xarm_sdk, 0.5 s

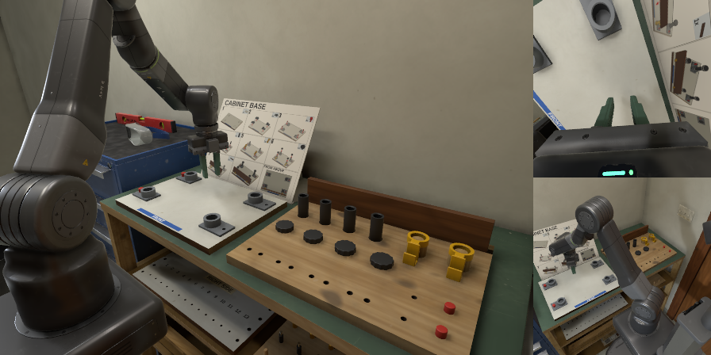R 544 176 86, 0 1 -100, 95 -31 0, 29. Base. Camera -50 -575 443, 69 61 -37, 65 -76 -4
arm.set_servo_cartesian([543.8, 176.4, 86.5, 180.0, -0.5, 72.2])
arm.set_gripper_position(224)
base.move(0.0, 0.0, 0.0)

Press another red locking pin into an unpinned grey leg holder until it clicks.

arm.set_servo_cartesian([526.4, 31.7, 84.6, 180.0, 0.1, 57.6])
base.move(-0.1, 0.3, 0.0)
